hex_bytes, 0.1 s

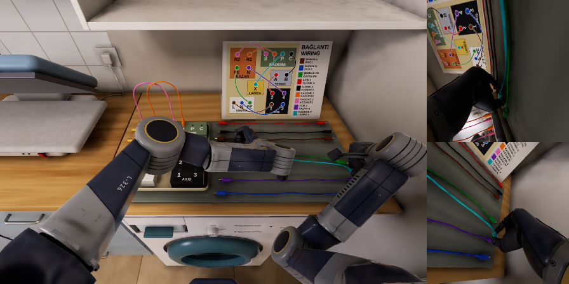R 425 493 327, 25 97 -6, 24 0 97, 1, tips 15 36 124, 16 58 125, 7 45 62, -10 43 56, -22 42 51. L 70 534 459, -73 61 30, -38 0 -92, 12, tips 14 -28 125, 15 -65 126, 7 -44 74, -10 -40 66, -21 -39 60. Base. Head 0 48. Camera 1455, 0 75 67, 100 0 0

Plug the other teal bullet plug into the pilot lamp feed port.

800800800800800800FFF800800800800800800800800800800800800800800800800800800800800800E938027D87FA80081F806800800800800800800800800800800800800800800
